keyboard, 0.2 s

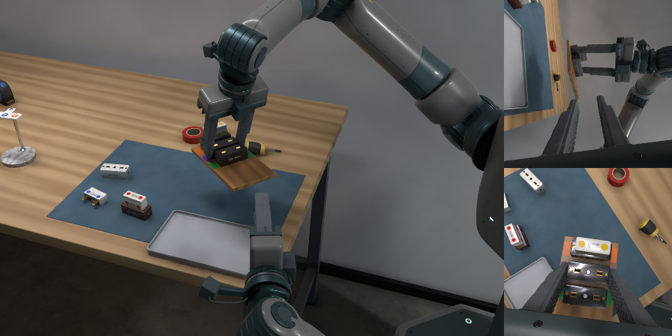R -59 608 955, -16 95 27, 86 0 50, 65. L 16 590 722, -3 0 100, 0 -100 0, 31. Camera 761, 0 57 82, 100 0 0

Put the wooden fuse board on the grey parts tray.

R> a14 f15 s29 q11 j1 x10 L> d8 s31
